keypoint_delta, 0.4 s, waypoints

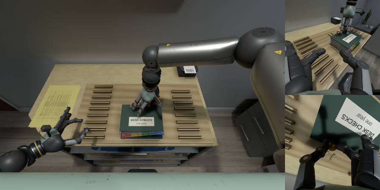R 35 614 369, 0 100 0, -84 0 -54, 19, tips 0 -20 144, 23 80 145, 0 17 146, -23 81 144. L -261 552 222, 69 30 66, 69 0 -72, 38, tips 0 29 144, 23 -101 130, 0 -27 147, -23 -102 129. Base. Head 0 55. Camera 724, 0 82 57, 100 0 0

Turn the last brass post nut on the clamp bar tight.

R500500499494499515505500489t500499500i500501500m500501500r500502500 L500500500497500503503500497t500500500i500498499m500500500r500500500 B500500500
